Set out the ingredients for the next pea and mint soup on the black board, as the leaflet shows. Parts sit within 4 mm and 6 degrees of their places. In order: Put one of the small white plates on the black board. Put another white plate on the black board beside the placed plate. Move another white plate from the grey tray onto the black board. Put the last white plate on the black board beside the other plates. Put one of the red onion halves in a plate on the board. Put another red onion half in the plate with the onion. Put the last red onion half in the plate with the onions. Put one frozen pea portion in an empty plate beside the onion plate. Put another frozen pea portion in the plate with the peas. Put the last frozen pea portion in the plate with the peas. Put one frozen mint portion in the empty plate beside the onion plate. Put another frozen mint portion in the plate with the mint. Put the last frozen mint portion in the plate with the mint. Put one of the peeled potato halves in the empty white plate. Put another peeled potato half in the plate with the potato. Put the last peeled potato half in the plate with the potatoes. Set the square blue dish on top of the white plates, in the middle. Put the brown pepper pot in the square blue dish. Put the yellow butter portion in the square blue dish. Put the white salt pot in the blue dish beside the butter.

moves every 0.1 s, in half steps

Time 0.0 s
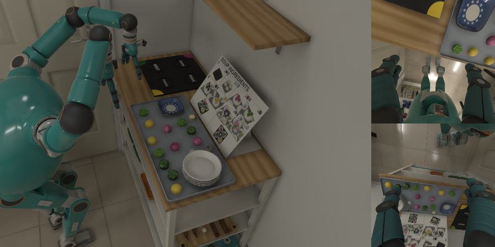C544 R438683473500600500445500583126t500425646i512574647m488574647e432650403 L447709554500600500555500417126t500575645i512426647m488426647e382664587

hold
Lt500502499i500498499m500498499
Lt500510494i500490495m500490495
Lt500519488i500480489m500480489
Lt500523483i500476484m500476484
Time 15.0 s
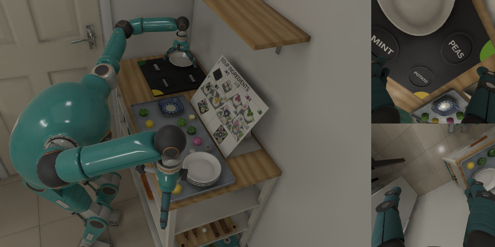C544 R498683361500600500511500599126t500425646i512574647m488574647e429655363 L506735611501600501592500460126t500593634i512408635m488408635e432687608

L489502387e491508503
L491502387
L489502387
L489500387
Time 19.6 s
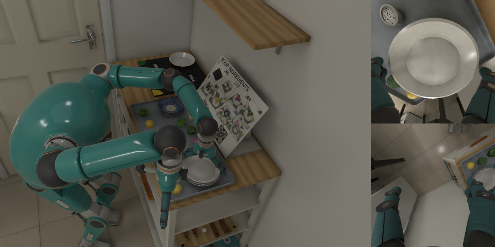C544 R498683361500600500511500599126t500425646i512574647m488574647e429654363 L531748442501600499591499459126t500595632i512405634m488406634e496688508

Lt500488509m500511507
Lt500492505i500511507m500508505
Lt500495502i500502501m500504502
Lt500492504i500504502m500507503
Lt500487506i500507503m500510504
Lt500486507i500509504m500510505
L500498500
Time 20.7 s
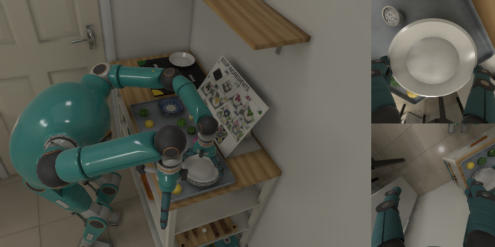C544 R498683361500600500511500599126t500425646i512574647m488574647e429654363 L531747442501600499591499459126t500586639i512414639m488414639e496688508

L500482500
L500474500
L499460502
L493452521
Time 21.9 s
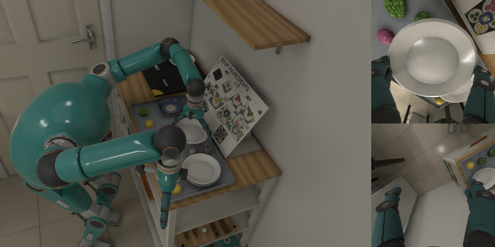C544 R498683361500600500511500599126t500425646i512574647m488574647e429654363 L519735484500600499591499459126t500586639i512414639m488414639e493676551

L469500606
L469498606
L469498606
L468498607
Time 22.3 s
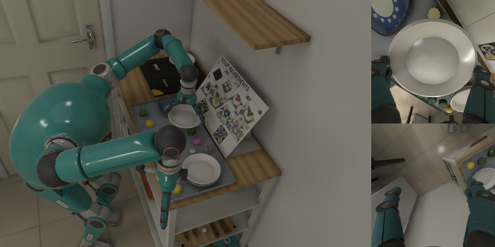C544 R498683361500600500511500599126t500425646i512574647m488574647e429655363 L513735506500600499591499459126t500586639i512414639m488414639e483677573

L468498607e432504585
L468498607e425506580
L468498607e420510574
L468498607502498501500t500488505i500509504m500511505
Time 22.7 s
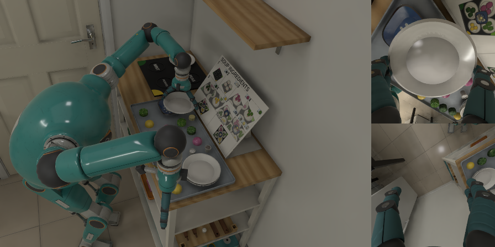C544 R498683361500600500511500599126t500425646i512574647m488574647e429655363 L506735530500600499591499459126t500586639i512414639m488414639e467679591

L468498607
L468500607
L469500606
L473498607
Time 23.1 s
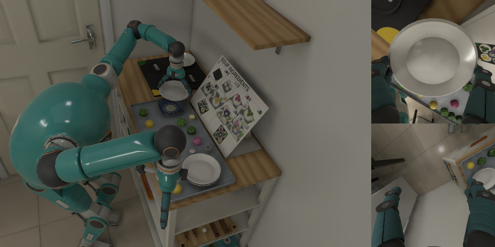C544 R498683361500600500511500599126t500425646i512574647m488574647e429655363 L500735553500600499592499460126t500586638i512414639m488414640e448683603

L478498609
L490498611
L508498608502500501500
L530498605
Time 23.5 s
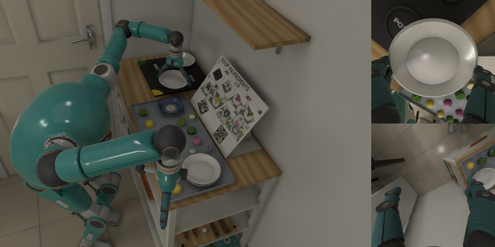C544 R498683361500600500511500599126t500425646i512574647m488574647e429655363 L499735573500600499591500460126t500586638i512414639m488414640e433686608

L549498599
L560500592502500501500
L566500587
L568502586
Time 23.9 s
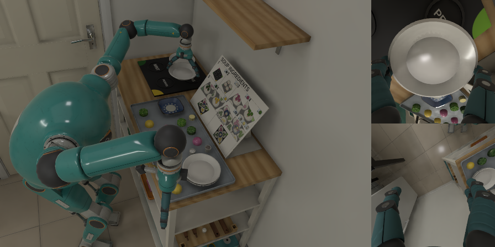C544 R498683361500600500511500599126t500425646i512574647m488574647e429655363 L511735593499600499591500460126t500586638i512414639m488414640e438686607

L569508584
L560520573
L547536556
L531542534e531502489
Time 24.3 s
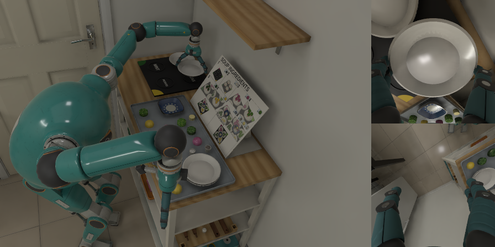C544 R498683361500600500511500599126t500425646i512574647m488574647e429655363 L524741610499600499591500460126t500586638i512415639m488414640e449687604

L515540513
L506526500503500499500
hold
L501502498
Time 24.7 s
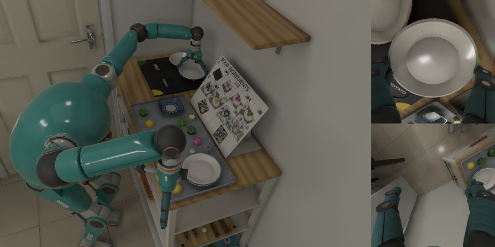C544 R498683361500600500511500599126t500425646i512574647m488574647e429654363 L525746611500600500591501460126t500586638i512415639m488414640e451687603

hold
hold
L500512500
L502524501t500487507i500508504m500509505
L502528501
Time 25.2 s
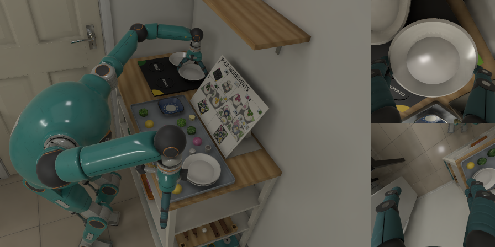C544 R498683361500600500511500599126t500425646i512574647m488574647e429654363 L525748611500600501592500460126t500586638i512415639m488414640e451688603

L501522498
hold
L500502500
hold
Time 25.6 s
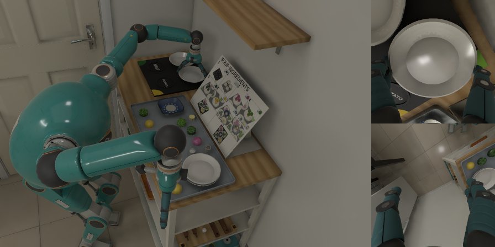C544 R498683361500600500511500599126t500425646i512574647m488574647e429654363 L525751611500600500592500460126t500586639i512414639m488413639e451688603

hold
Lt500491504i500506503m500508503
Lt500497501i500502501m500503501
Lt500501499i500499499m500499499
Lt500502499i500498499m500497499
Lt500503498i500497497m500496498
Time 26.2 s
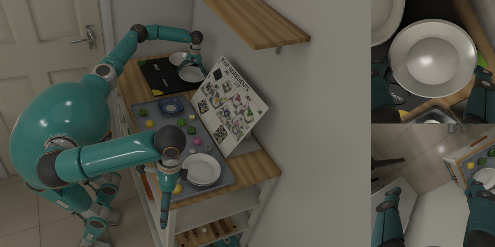C544 R498683361500600500511500599126t500425646i512574647m488574647e429654363 L526751611500600500592500460126t500588638i512413638m488412638e451688603

Lt500504497i500495497m500496497
Lt500505496i500494496m500496496
Li500498498m500498497
Lt500502498
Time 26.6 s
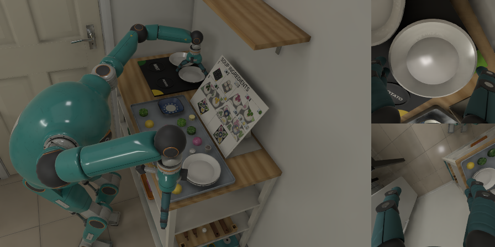C544 R498683361500600500511500599126t500425646i512574647m488574647e429654363 L526751611500600500592500460126t500592635i512408635m488408635e451688603

hold
L500496500
L498474499i500499500
L495448496
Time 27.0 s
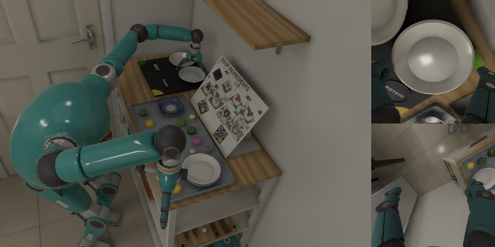C544 R498683361500600500511500599126t500425646i512574647m488574647e429654363 L525748611500600500592500460126t500593633i512408635m488408635e451688603

L481432481
L463432460
L444452441
L433476429
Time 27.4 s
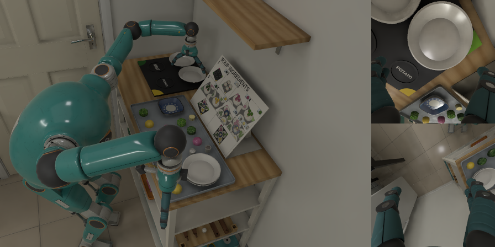C544 R498683361500600500511500599126t500425646i512574647m488574647e429654363 L516736601500600501591500460126t500593633i512408635m488408635e444686605

L432492420
L439498412497500501500e456508511
L452500404
L469502397
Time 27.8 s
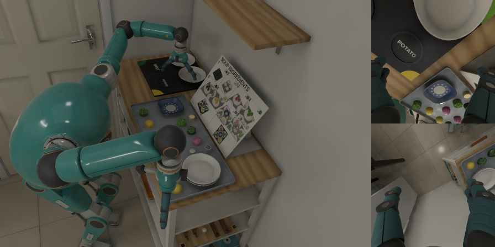C544 R498683361500600500511500599126t500425646i512574647m488574647e429655363 L504735582500600501592500460126t500593633i512408635m488408635e434687608

L491502394
L509502391
L520500391
L524500392
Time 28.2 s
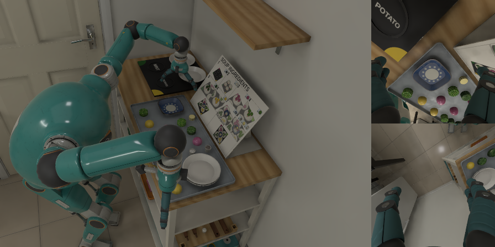C544 R498683361500600500511500599126t500425646i512574647m488574647e429655363 L505735562500600501592501460126t500593633i512408635m488408635e444685605

L523500394e577482465
L526500393e577478458
L526500393e577480452
L525502394498500499500e577484446
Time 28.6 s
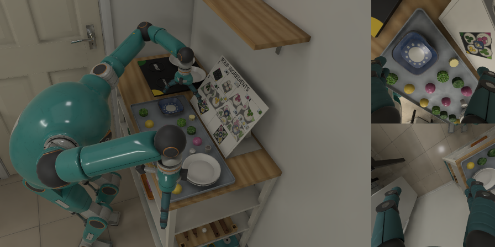C544 R498683361500600500511500599126t500425646i512574647m488574647e429655363 L510735537499600501592501460126t500593633i512408635m488408635e461681596

L525500394e575486439
L525500394e573488434
L525502394e571492427
L525500394e564490422
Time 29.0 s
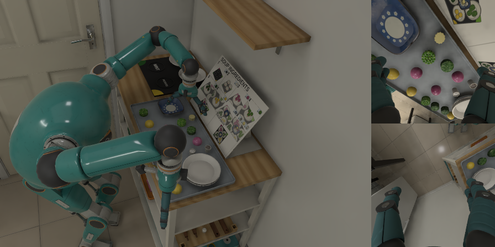C544 R498683361500600500511500599126t500425646i512574647m488574647e429655363 L515735514499600501592501460126t500593633i512408635m488408635e477678581

L523500394e560490417
L523498394e555494413
L525500394e546494412
L525502394
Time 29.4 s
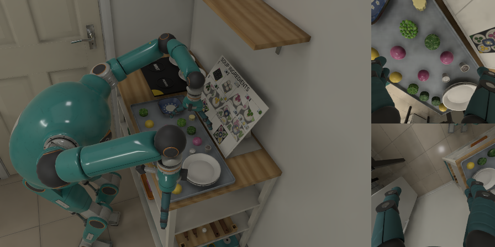C544 R498683361500600500511500599126t500425646i512574647m488574647e429655363 L520735491499600501592501460126t500593633i512408635m488408635e489677562

L525500394
L522500396
L524500396
L525500394
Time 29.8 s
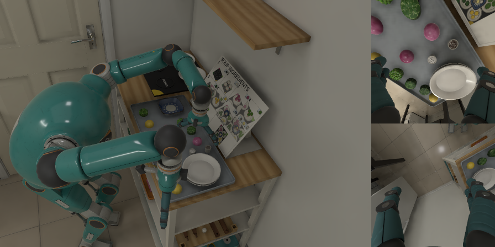C544 R498683361500600500511500599126t500425646i512574647m488574647e429655363 L525735469499600501592501460126t500593633i512408635m488408635e496678540

L523500394
L522502398
L520504408
L518508422
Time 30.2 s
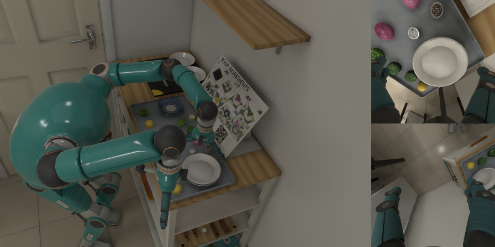C544 R498683361500600500511500599126t500425646i512574647m488574647e429655363 L529736448499600501591501460126t500593633i512408635m488408635e496681516

L515516444
L509524467
L504518487
hold
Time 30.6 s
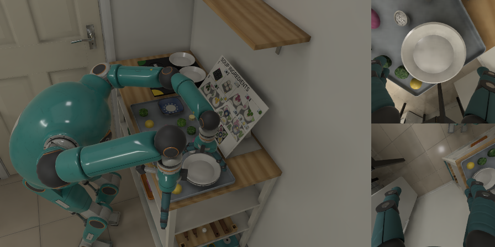C544 R498683361500600500511500599126t500425646i512574647m488574647e429655363 L531739441500600501592501460126t500593633i512408635m488408635e494685506

hold
hold
L500516500t500503497i500496498m500496498
L499534502498502499500
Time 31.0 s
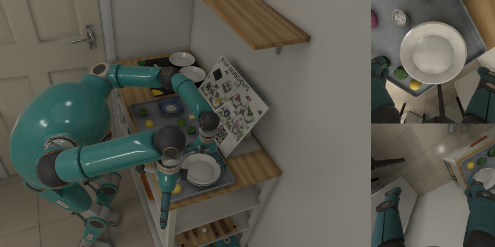C544 R498683361500600500511500599126t500425646i512574647m488574647e429655363 L531742441500600500591500459126t500595632i512406634m488406634e495685506

L499544502
L499542502
L500536500
L500528500
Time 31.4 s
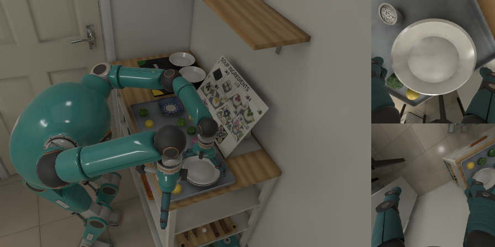C544 R498683361500600500511500599126t500425646i512574647m488574647e429655363 L531750441500600500591500459126t500596630i512404633m488405633e496689508

L500514500
hold
L500500500
hold
Lt500498503i500504502m500505503
Lt500490508i500512507m500512508
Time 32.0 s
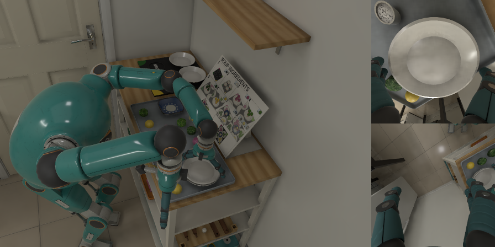C544 R498683361500600500511500599126t500425646i512574647m488574647e429655363 L531751441500600500591500459126t500595632i512406634m488407634e497690508

Lt500489509i500511508m500512509
Lt500487510i500511508m500512508
Lt500499500i500501500m500501500
Lt500496501i500502500m500503500
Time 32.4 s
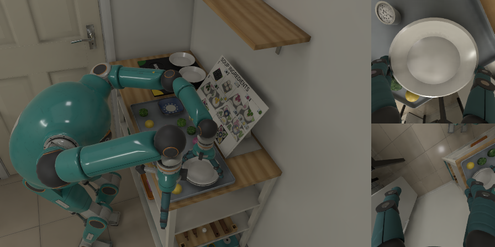C544 R498683361500600500511500599126t500425646i512574647m488574647e429655363 L531751441500600499591500459126t500589638i512414640m488414640e496690508

Lt500492503i500505501m500506502
Lt500490505i500506503m500507504
Li500506503m500507504
L500496500
L500494500i500506503m500508504
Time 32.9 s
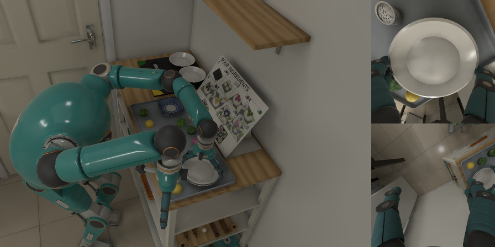C544 R498683361500600500511500599126t500425646i512574647m488574647e429655363 L531751441500600500591500459126t500587637i512414639m488415640e496690508

L500492500
L500488500
L500484500
L500478500
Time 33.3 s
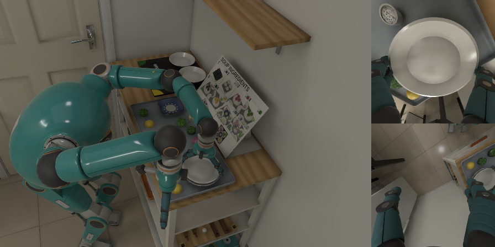C544 R498683361500600500511500599126t500425646i512574647m488574647e429655363 L531748441500600500591500459126t500587638i512415639m488415640e496689508

L500466500
L499454504
L490446528e497462533
L481444557e500452568
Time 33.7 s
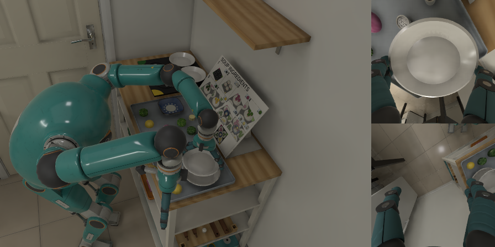C544 R498683361500600500511500599126t500425646i512574647m488574647e429655363 L529739445500600500591500459126t500587637i512415639m488415640e496684510

L474460584
L469480599
L468496603
L467498605
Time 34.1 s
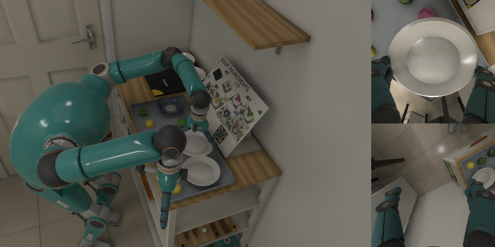C544 R498683361500600500511500599126t500425646i512574647m488574647e429655363 L523735466501600499591499459126t500587638i512415639m488415640e496677533

L467500605
L467498605
L467498605
L468498603e459494598
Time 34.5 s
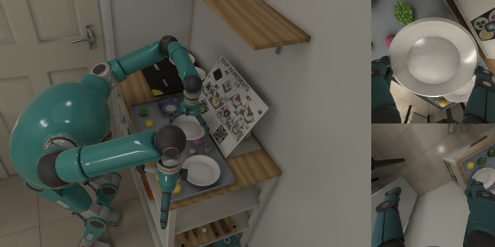C544 R498683361500600500511500599126t500425646i512574647m488574647e429655363 L516735489501600499591499459126t500587638i512415639m488415640e491677557

L467500605
L467498605
L467498605
L468498603
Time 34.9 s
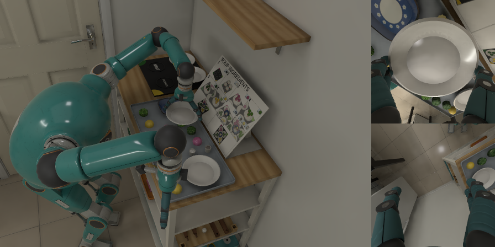C544 R498683361500600500511500599126t500425646i512574647m488574647e429655363 L509735511500600499591499459126t500587638i512415639m488415640e480677577

L467498605
L466498607
L467498605
L467498605
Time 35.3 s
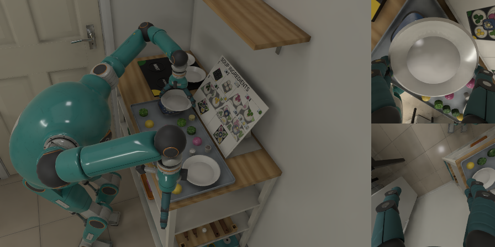C544 R498683361500600500511500599126t500425646i512574647m488574647e429655363 L502735534500600499591499459126t500587638i512415639m488415640e463681595

L467498605502500501500
L467500605
L467498605
L467498605
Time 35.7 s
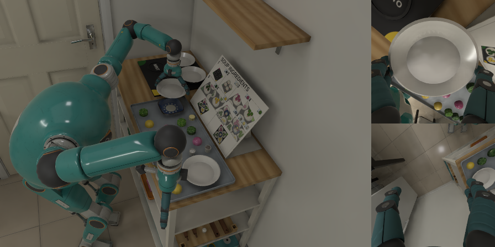C544 R498683361500600500511500599126t500425646i512574647m488574647e429655363 L496735557500600499591500459126t500587638i512415639m488415640e442685605

L467498605e410522524
L465498604e416522516
L465498604e422526512
L466500607
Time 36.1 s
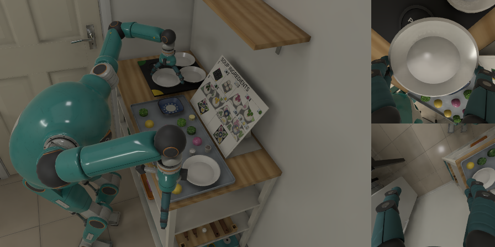C544 R498683361500600500511500599126t500425646i512574647m488574647e429655363 L489735579500600499591499459126t500587638i512415639m488415640e424689610

L467500605502498501500
L465498604
L466496602502500501500e448514497
L465498604e458504494
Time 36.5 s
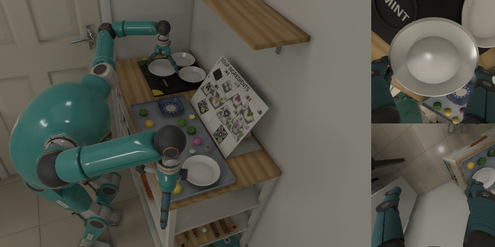C544 R498683361500600500511500599126t500425646i512574647m488574647e429655363 L483735599500600499591500459126t500587638i512415639m488415640e410692610

L467500605e463492492
L467500605e471492492
L466502600e480498496
L468510595t500492504i500507503e488502498
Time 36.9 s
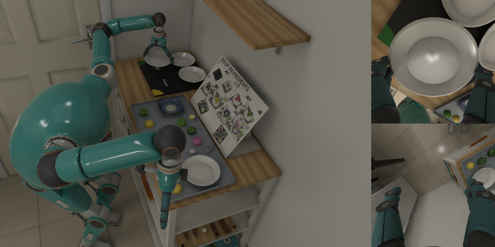C544 R498683361500600500511500599126t500425646i512574647m488574647e429655363 L475736624500600499591499459126t500587637i512415639m488415640e404692608

L474526578502500501500e492504499
L483540556
L490542528
L496534511
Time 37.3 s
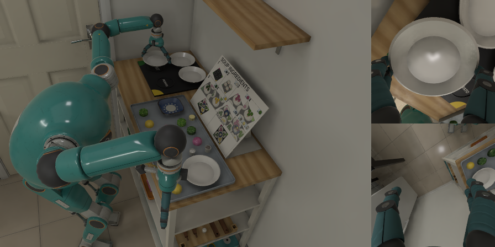C544 R498683361500600500511500599126t500425646i512574647m488574647e429655363 L472744634500600499591500459126t500587637i512415639m488415640e403692608

L500518500
hold
hold
L500498500
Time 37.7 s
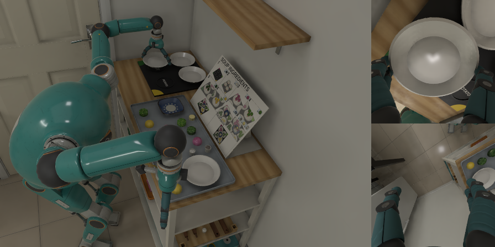C544 R498683361500600500511500599126t500425646i512574647m488574647e429655363 L472746634500600500591500459126t500588637i512415639m488415640e402693608

L500500500
L500514500
L498526499
L498528499
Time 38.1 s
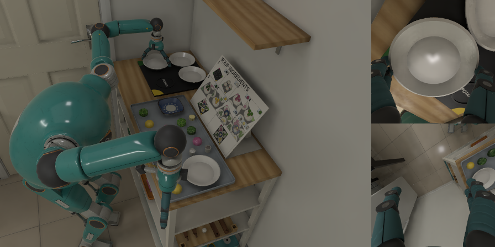C544 R498683361500600500511500599126t500425646i512574647m488574647e429655363 L472749634500600500591500459126t500588637i512415639m488415640e402693608

L500522500e499510502
L500512500
hold
hold
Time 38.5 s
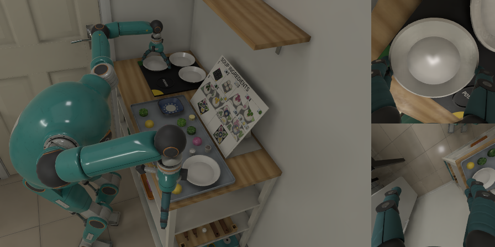C544 R498683361500600500511500599126t500425646i512574647m488574647e429654363 L472752634500600500591500459126t500588637i512415639m488415640e402694608

hold
L500500500t500496503i500503502m500503502
Lt500501500i500500501m500500501
Lt500501499i500499499m500499499
Lt500502498i500498498m500498498
Lt500503497i500497497m500497497
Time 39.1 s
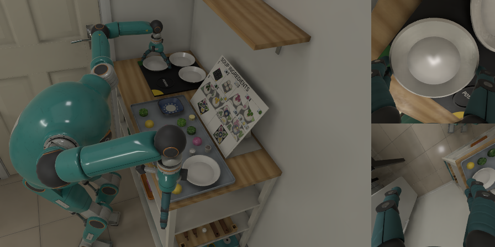C544 R498683361500600500511500599126t500425646i512574647m488574647e429654363 L472752634500600500591500459126t500590636i512414638m488413639e402694608

hold
Lt500501499m500496496
Lt500501500i500497499
L501484498t500501500i500497499m500497498
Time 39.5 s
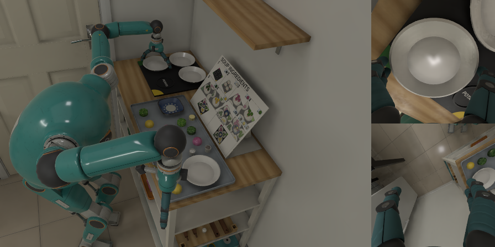C544 R498683361500600500511500599126t500425646i512574647m488574647e429654363 L472752634500600500591500459126t500592634i512410636m488410635e402694608

L501458498i500498499
L506436483i500499499
L515428456e508492501
L524440428e510496501
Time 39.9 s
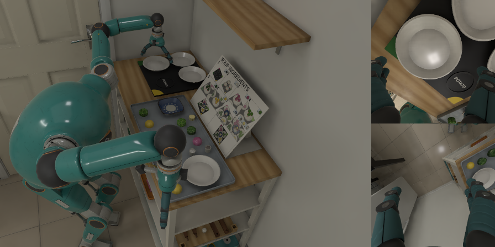C544 R498683361500600500511500599126t500425646i512574647m488574647e429654363 L474738628500600500591500459126t500593634i512409635m488408635e403692608

L531466407e514496503
L533488395e522494503
L536496392e526496504
L536500394e534494505
